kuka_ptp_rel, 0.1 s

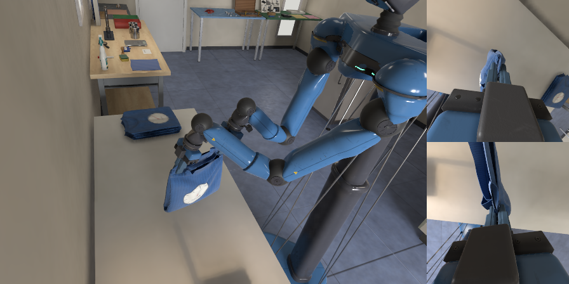R joints -21 5 129 -3 -111 -16, 469 -80 339, 38 9 -92, 54 -83 15, 8. L joints -20 32 88 -7 -101 51, 642 41 339, 34 1 -94, 53 -83 18, 8. Torso joints 845. Base. Camera 645 816 1061, -13 -79 -60, -99 8 10

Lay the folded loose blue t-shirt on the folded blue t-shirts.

R: PTP_REL {A1 1.85, A2 -0.42, A3 1.18, A4 0.86, A5 -0.12, A6 -5.31}
R: GRIP(5.0)
L: PTP_REL {A1 -0.58, A2 -1.53, A3 3.19, A4 -0.68, A5 -0.91, A6 4.10}
L: GRIP(5.0)
